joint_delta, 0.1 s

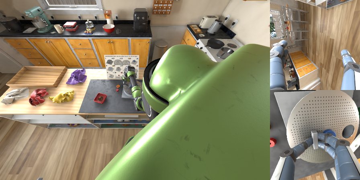R joints 38 19 79 26 -88 111, 495 -519 103, -18 -11 -98, -82 -52 22, 6, tips 0 -11 144, 12 12 146, -12 12 146. L joints 30 -18 140 0 -107 0, 408 408 267, 71 41 -57, -49 -28 -82, 126, tips 0 75 145, 12 -74 147, -12 -74 147. Torso joints 768. Base. Head -54 56. Camera 75 -59 922, 33 -45 -83, -81 -59 0

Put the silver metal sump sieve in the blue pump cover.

R499500485500515493494t500519490i500482492m500482491 B500500500
